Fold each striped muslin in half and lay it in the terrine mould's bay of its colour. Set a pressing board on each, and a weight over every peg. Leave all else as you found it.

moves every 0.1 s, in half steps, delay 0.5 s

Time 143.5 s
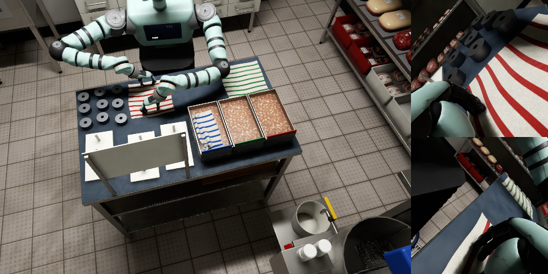C560 R424803504501600500597499525033t512515605i518565606m504556606e331749508 L433803463500600500597500526047t512490605i518434606m503428605e518773503

Lt501493499i500506499m500503500
Rt500501500m500499500 Lt501485498i500510499m500505500
Rt501507498i500495499m500497499 Lt502480496i500513498m500507499
Rt501513496i499491498m500494498 Lt501481496i500512498m500508499
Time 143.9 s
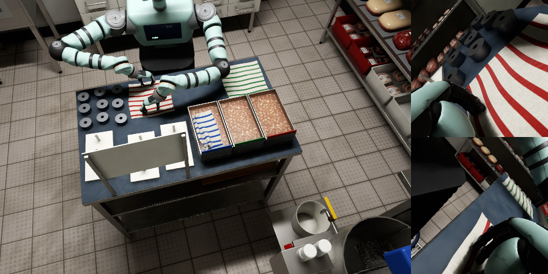C560 R424803504500600500597500525024t512519605i518562605m504550606e331749508 L433803463500600500597500526046t512489605i518433606m503427605e518773503

Rt502519494i499488497m500493497 Lt501487497i500509498m500511499
R504502502 L505504501t500492498i500507498m500511499
Ri500494499m500496499 Lt500495499i500505499m500510499
Rt500504499i500496500m500496500 Lt500496499i500504499m501509499
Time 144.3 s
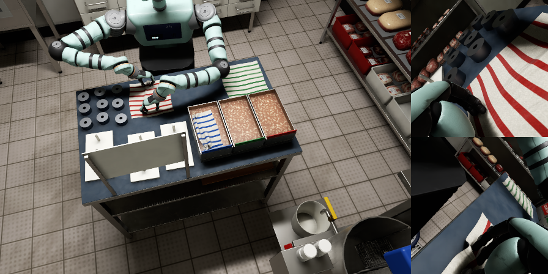C560 R424803504500600500597500525020t513522604i518561605m504549605e331749508 L433803463500600500597500525030t513478603i518442604m503429605e518773503

R501500502t500505499 L504504502t500496499i499504500m501508500
Rt500506498i500495499m500495499 Lt500496499m500507500
Rt500507498i500495499m501495499 Lt500495499i500504499m500507500
Rt500508497i500494498m501494498 Lt501494498i500505498m500508499
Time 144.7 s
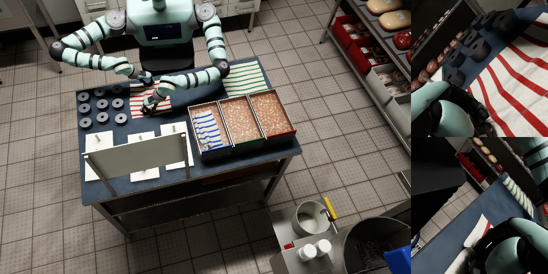C560 R424804504500600500597500525000t514538600i517551603m503543603e331749508 L433804463500600500597500525009t514465600i518452602m503436604e518773503

Li500506498
Rt500509497i500494498m500493498 Lt501493498m500508499
hold
R501500502 L505502501i500507498
R500498500501500502500t500510496i500493498m501493497 L505498501t501492497m501507499
R500496500m501493497 L505496501i499509497m501506499
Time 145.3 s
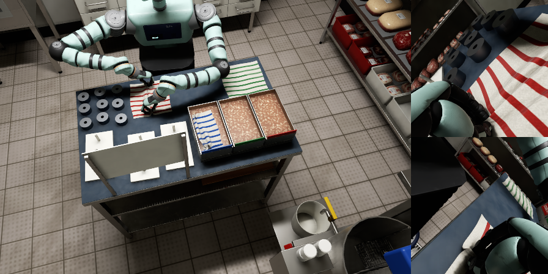C560 R424804504501600500597499525000t514537601i517549604m504542604e331749508 L432803463499600500597501525005t514464601i517453603m503440604e518773503

R501492502 L503492501t501491497m500503500
R499490503i499492497m500492496 L501488502i499510497m500502500
R500488504t500511495 L500488504t501490496m500502500
R502486503 L500488504t501489496i500511496m500502500
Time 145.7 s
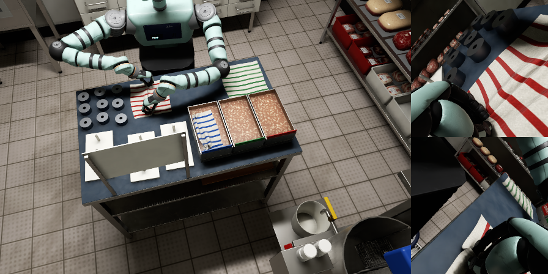C560 R424803504500600500597500525000t514538602i518549604m504541605e331749508 L433803463500600500597500525002t514464602i518453604m503447603e518773503

R501486502 L501486502i500511496m500502500
R501486502 L503484501t501488495i499512495
R501486502 L501484502t501488495m500502499
R502484503 L502484503
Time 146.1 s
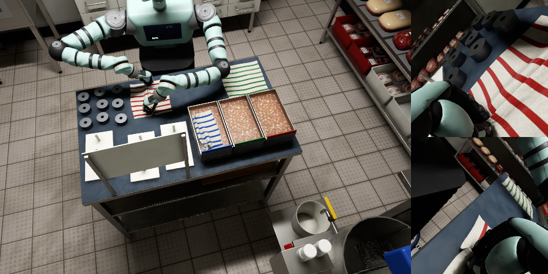C560 R424802504500600500597500525000t515537602i517549604m505541605e331748508 L433802463500600500597500525000t513464602i517453605m504450603e518772503

R502484503 L502484503
R501488502 L501488502
hold
hold
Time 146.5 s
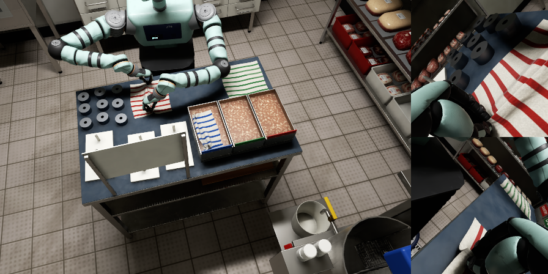C560 R424799504500600500597500525000t515537602i517549604m506541606e331747508 L433800463500600500597500525000t513464602i517453605m504451603e518770503

hold
R502494503 L502494503
R502490503 L502490503
R502482503497500499500 L504482502497500499500
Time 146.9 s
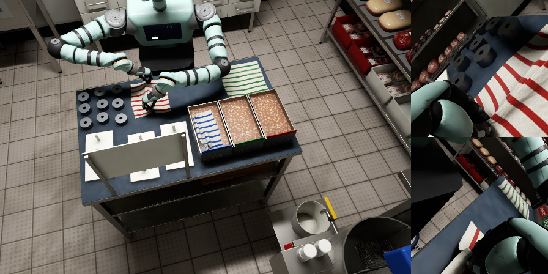C560 R424797504500600500597500525000t515537602i517549604m506541606e331745509 L433797463500600500597500526000t512464602i516453605m504452603e518769502

R502476503495500499500 L504474502495500499500
R501470502495500499500 L502468503
R499466503496500500500 L502466503496500500500
R499464503495500499500 L501464502495502499500
R502464503495500499500 L503464501494502497500
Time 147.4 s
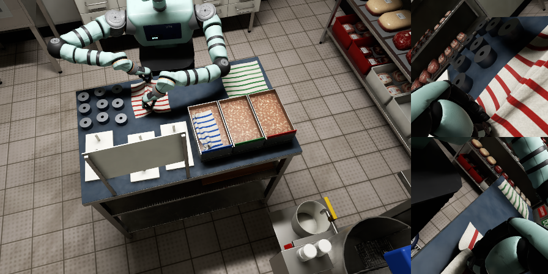C560 R424796504500600500597500525000t515537602i517549604m506541606e331745509 L433796463500600500597500525000t512464602i516453605m504452603e518768502

R503462501492500498500 L504460500492500498500
R505460497492500498500 L506460499490500499500
R507458496489500497500 L510458497487500498500
R509456492486500496500 L512456493484500496500
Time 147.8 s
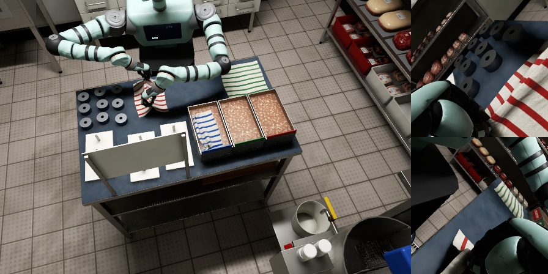C560 R424788504501600495597500525000t515537602i517549604m506541606e330741511 L433789463501600496597500525000t512464602i516453605m504452603e518763501

R511458491485500497500 L512456493484500496500
R511458491485500497500 L516458491484500496500
R515460489485500495500 L519460489482500497500
R518464487485500495500 L521464488481500495500
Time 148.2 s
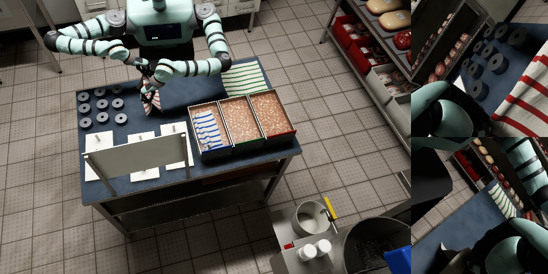C560 R424780503503599488597500525000t515537602i517549604m506541606e330737512 L434780462503599488597500525000t512464602i516453605m504452603e519758501

R520468486486500496500 L521468488484500496500
R518472487486500496500 L519472489486500496500
R514482492490500499500 L517480493489500497500
R510488497495500499500 L510488497
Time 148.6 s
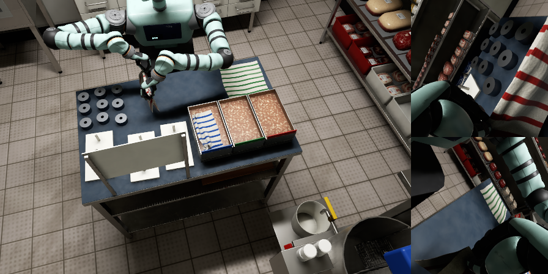C560 R426772500505597478597500525000t515537602i517549604m506541606e330734512 L437772460506597477597500525000t512464602i516453605m504452603e520753501

L504492500497500499500
R501496502
hold
hold
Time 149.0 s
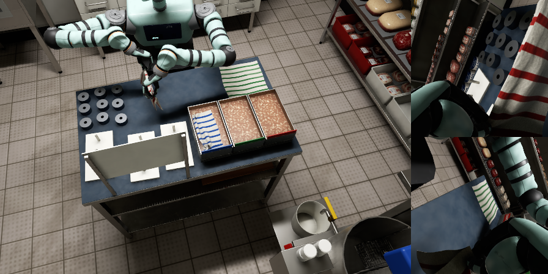C560 R430766496508594468597500525000t515537602i517549604m506541605e333731510 L442766456509593465597500525000t512464602i516453605m504452603e523749502

hold
hold
R502496503
R507494500498500501500 L506496499
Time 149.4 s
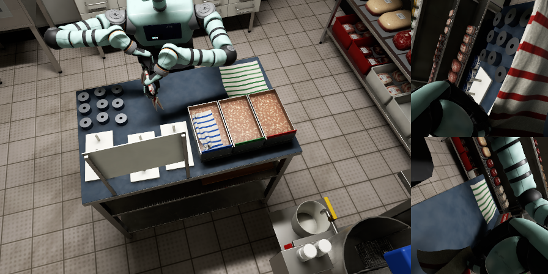C560 R431765496509594467597500525000t515537602i517549604m506541605e334731510 L442765456510593464597500525000t512464602i516453605m504452603e523749502

R513490495497500499500 L515492494
R525486488495500499500e522492483 L528486488497500499500
R538482483495500499500 L538482483495500499500
R547476478495500499500 L546476476493498500500
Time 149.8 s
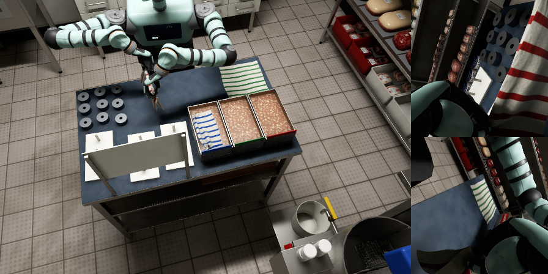C560 R431765496509594467597500525000t515537602i517549604m506541605e333731510 L442765456510593464597500525000t512464602i516453605m504452603e523749502

R551474473493500500500 L551474473493498500500
R553472472492500498500 L555474471492500498500
R553472472492500498500 L553474472492500498500
R554476474492502498500 L555478471494498497500
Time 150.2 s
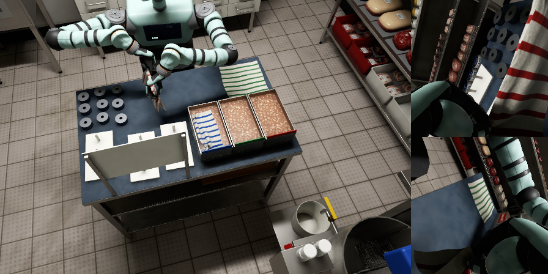C560 R435763493509593465597500525000t515537602i517549604m506541605e336730507 L446763453510592462597499525000t512464602i516453605m504452603e525749503

R558482473494502497500 L557482472495500499500
R562486471495500499500 L560486472495500499500
R565490472495500499500 L565490472
R566492471 L566492471497500499500
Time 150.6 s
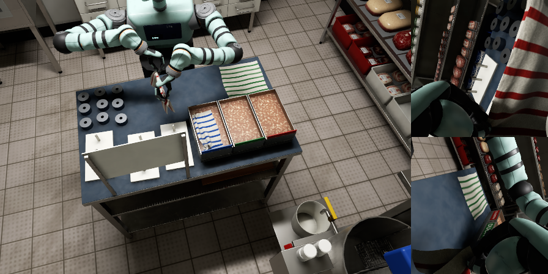C560 R446758487510591461597500526000t515537602i517549604m506541605e347728500 L457758446511590458597500525000t512464602i516453605m504452603e530748505

R567492473 L566494471497500499500
R566494471496500498500 L565494472
R566496471 L565494472497498499500
R566494471496500498500 L565494472
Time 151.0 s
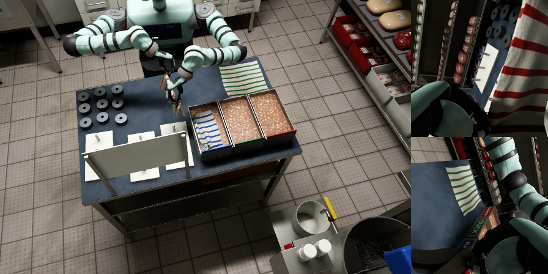C560 R461755479511589457597501525000t515537602i517549604m506541605e363727493 L472755438512588454597500526000t512464602i516453605m504452603e537748507

R565494472 L565494472496500498500
R565494472495500499500 L564494470
R565494472 L562494471497500499500
R558494476 L557494474
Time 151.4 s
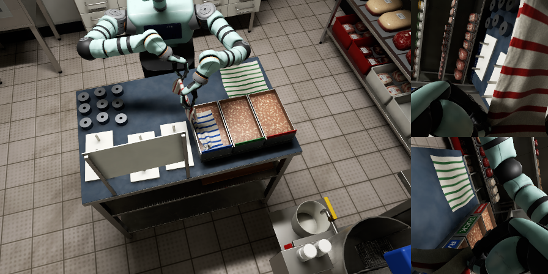C560 R477754472511589456597500525000t515537602i517549604m506541605e378727489 L488754431512587453597500526000t512464602i516453605m504452603e540748509

R549494481 L548494479497500499500
R533494485 L531494486
R518496492496500498500 L517496493
R506496499 L506496499499498498500
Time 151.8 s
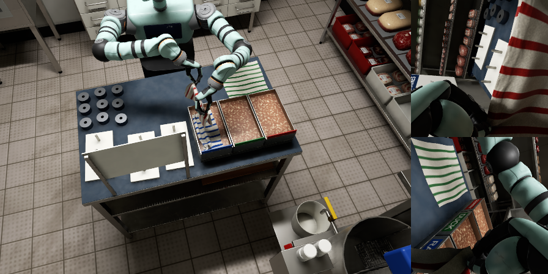C560 R492753465511588454597501525000t515537602i517549604m506541605e394729489 L502754424512587452597500525000t512464602i516453605m504452603e541748510

hold
hold
hold
hold
